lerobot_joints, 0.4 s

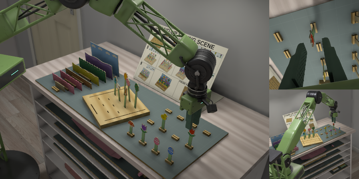R joints 2 56 66 0 58 26, 1072 -34 112, 0 0 -100, -46 -89 0, 30. Torso joints 696. Base. Camera 1149 -917 806, -27 80 -53, 95 32 1
{"j1.pos": 1.9, "j2.pos": 56.2, "j3.pos": 66.2, "j4.pos": -0.1, "j5.pos": 57.6, "j6.pos": 25.8, "grip.pos": 29, "t1.pos": 696.4, "forward.pos": 0.0, "left.pos": 0.0, "turn_left.pos": 0.0}

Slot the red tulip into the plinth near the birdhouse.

{"j1.pos": 1.9, "j2.pos": 56.8, "j3.pos": 66.6, "j4.pos": -0.1, "j5.pos": 56.6, "j6.pos": 25.8, "grip.pos": 29, "t1.pos": 696.3, "forward.pos": 0.0, "left.pos": 0.1, "turn_left.pos": 0.0}
